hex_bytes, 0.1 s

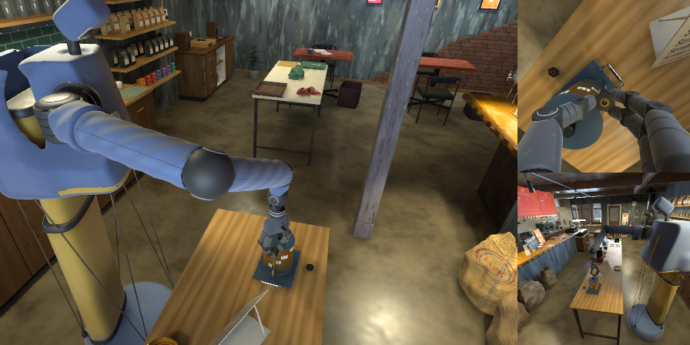R 93 957 947, 2 100 -1, -87 1 -48, 20, tips 0 -23 176, 15 21 177, -15 18 176. Base. Camera 1146, 2 53 85, 100 -3 0

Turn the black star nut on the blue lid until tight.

8008008007FE80BA70F71800800800800800800800800800800800800
